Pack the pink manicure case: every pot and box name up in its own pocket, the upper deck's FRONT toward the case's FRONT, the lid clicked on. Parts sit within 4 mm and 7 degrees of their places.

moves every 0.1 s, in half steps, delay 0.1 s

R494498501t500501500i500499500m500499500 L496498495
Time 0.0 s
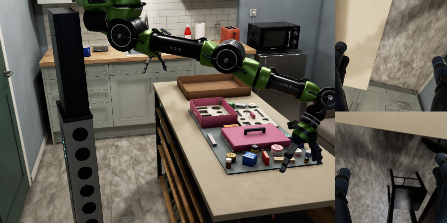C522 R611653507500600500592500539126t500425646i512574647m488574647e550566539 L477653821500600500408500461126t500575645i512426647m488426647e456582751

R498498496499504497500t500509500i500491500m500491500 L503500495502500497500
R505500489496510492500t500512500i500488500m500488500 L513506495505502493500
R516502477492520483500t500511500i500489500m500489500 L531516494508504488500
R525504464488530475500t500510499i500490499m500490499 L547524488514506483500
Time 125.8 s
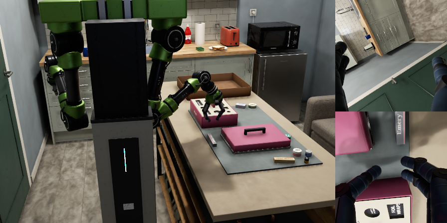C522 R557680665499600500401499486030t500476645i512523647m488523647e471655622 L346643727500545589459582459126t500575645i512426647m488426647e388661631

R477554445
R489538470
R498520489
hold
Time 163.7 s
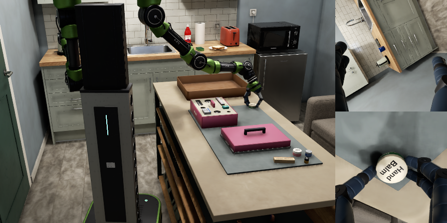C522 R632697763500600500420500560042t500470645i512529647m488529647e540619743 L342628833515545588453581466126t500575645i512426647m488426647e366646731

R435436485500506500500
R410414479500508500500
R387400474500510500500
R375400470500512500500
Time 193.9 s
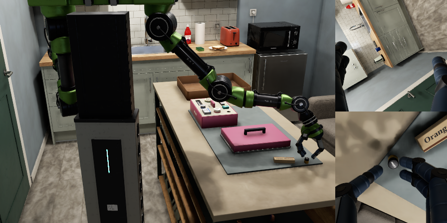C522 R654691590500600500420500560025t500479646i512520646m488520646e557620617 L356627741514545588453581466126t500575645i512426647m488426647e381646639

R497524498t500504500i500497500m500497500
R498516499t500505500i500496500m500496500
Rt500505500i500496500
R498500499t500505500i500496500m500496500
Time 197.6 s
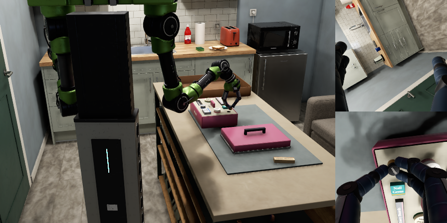C522 R585674701500600500401500485009t500488645i512514647m488514646e508644642 L356628741514545588453581466126t500575645i512426647m488426647e381646639

R494512505i500493497m500494499
hold
hold
hold
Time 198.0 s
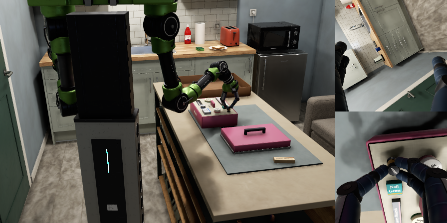C522 R584676703500600500401500484009t500488645i512514646m488514647e507644642 L356628741514545588453582466126t500575645i512426647m488426647e381646639

R501500498502498501500
R504502498502498504500
R504506498
R502508497502500504500
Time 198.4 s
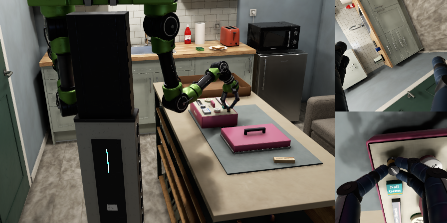C522 R584676703499600501401499483009t500488645i512514646m488514647e507644642 L356628741514545588453582466126t500575645i512426647m488426647e381646639

R499514497
R499518497
R498516499
hold
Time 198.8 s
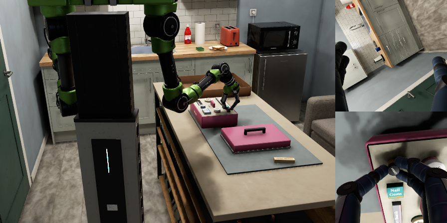C522 R585679703497600502402497483009t500488645i512514646m488514647e508644642 L356628741514545588453581466126t500575645i512426647m488426647e381646639

hold
hold
hold
Rt500503499i500496499m500497499
Rt500499500i500499500m500499500
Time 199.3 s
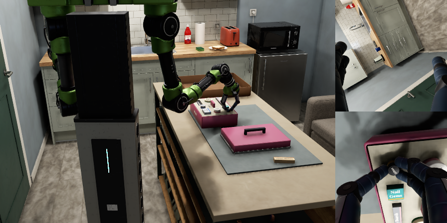C522 R585680703497600502402498483009t500488645i512514646m488514647e507644642 L356628741514545588453581466126t500575645i512426647m488426647e381646639

Rt500499500i500502500m500502500
Rt500498500i500503500m500503500
Rt500498500i500503500m500504500
hold
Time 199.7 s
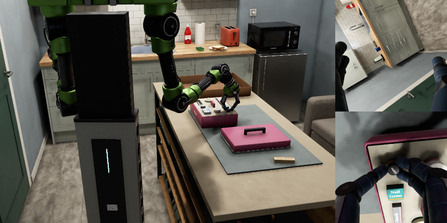C522 R585679703497600502402498483013t500485645i512516647m488516647e507644642 L356628741514545588453581466126t500575645i512426647m488426647e381646639

Rt500497500m500501500
hold
R501490496500502500500
R501478491t500499500
R509468477500510500500t500491500i500508500m500507500
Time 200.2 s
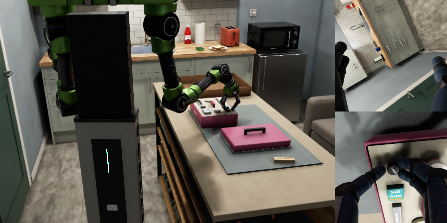C522 R585679703497600501401497483018t500482645i512518647m488518647e508644642 L356628741514545588453581466126t500575645i512426647m488426647e381646639

R518466452500522500500t500490500i500509500m500509500
R532474422500538500500
R542484393500550500500
R550494374498560499500
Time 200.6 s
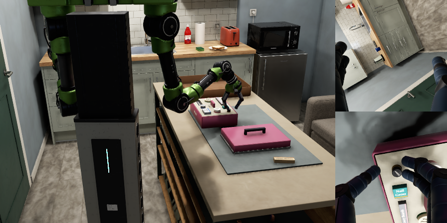C522 R587675698497600502400497491032t500475645i512524647m488524647e508644641 L356628741514545588453581466126t500575645i512426647m488426647e381646639

R555498363498564499500
R556500359498566499500
R556500359498568499500
R556498359498568499500
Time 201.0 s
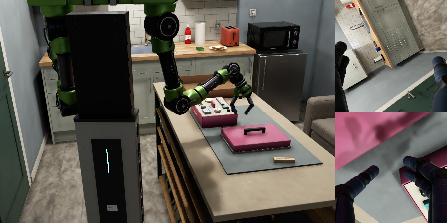C522 R597674674498600503405498531037t500472645i512526647m488527647e509644638 L356628741514545588453582466126t500575645i512426647m488426647e381646639

R557498360496568499500
R557498360496568499500
R557500360497568501500
R557498360498566499500
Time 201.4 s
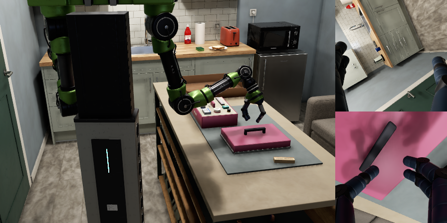C522 R606674650499600502425498566037t500472645i512526647m488527647e515643636 L356628741514545588453582466126t500575645i512426647m488426647e381646639

R556498359497566501500
R556502359497566501500
R556510359497568501500
R553526362497566501500
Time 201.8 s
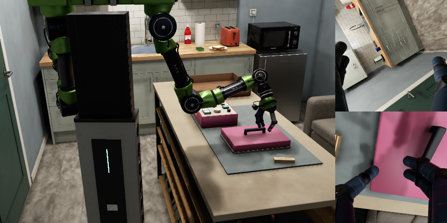C522 R615674629500600502452498588037t500472645i512526647m488527647e526640632 L356628741514545588453582466126t500575645i512426647m488426647e381646639

R552546368497564501500
R546562384497556501500
R538574402497546498500
R526568430498532499500
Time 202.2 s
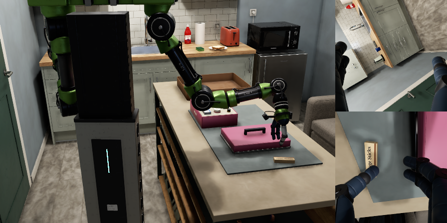C522 R626681603499600501494499600037t500472645i512526647m488527647e539634626 L356628741515545588453582466126t500575645i512426647m488426647e381646639

R514554459498518499500
R504530481498508499500
hold
hold
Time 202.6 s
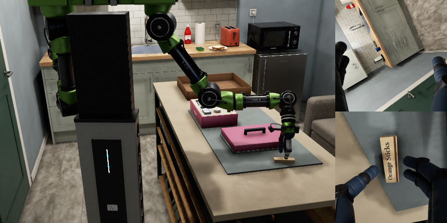C522 R629691594499600500509500600037t500472645i512526647m488527647e546630622 L356627741514545588453581466126t500575645i512426647m488426647e381646639

R498500499
hold
hold
R498510499
